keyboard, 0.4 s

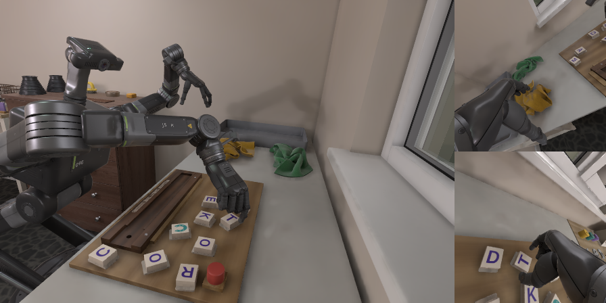R 32 360 530, 0 100 0, 70 0 -71, 36, tips 15 12 124, 15 82 125, 6 43 75, -10 40 66, -21 39 60. L -132 170 1054, 0 100 0, -98 0 19, 96, tips 15 12 123, 21 -106 124, 4 -106 125, -13 -107 122, -28 -104 102. Base. Camera 412, 2 34 94, 100 -6 0

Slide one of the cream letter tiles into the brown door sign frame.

-
